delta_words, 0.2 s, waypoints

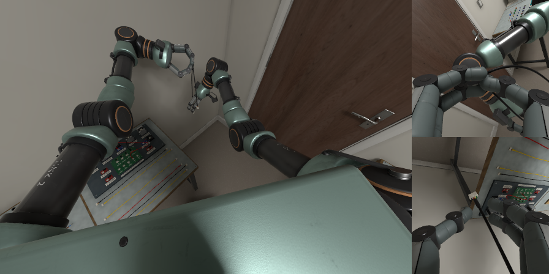R -68 550 507, -49 86 -14, -37 -35 -86, 20, tips 0 -19 145, 12 18 146, -12 18 147. L -45 311 505, 96 28 -9, -25 62 -75, 0, tips 0 8 129, 12 -1 130, -12 0 130. Base. Camera 812, 0 86 51, 100 0 0

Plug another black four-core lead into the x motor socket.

R right 0 open 1t500500500i500500500m500500500 L right 0t500486489i500513491m500512492 B500500500
